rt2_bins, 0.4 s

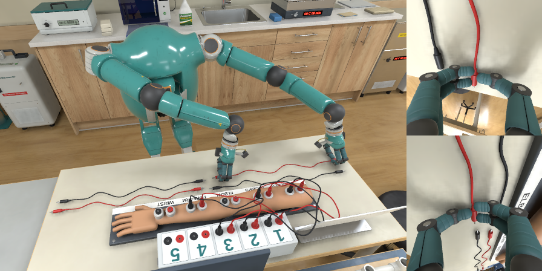R 518 125 3, 19 -26 -95, 97 -12 23, 4, tips 0 -12 129, 12 7 130, -12 10 131. L 588 612 2, 24 19 -95, -97 13 -22, 5, tips 0 12 129, 12 -8 130, -12 -11 131. Base. Camera 1084 -122 780, -71 22 -67, 31 95 -1

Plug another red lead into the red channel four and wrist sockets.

0 128 128 145 131 128 128 255 128 128 128 128 128 128 128 128 128 128 126 145 127 128 129 255 128 127 127 128 129 128 128 130 127 128 128 128
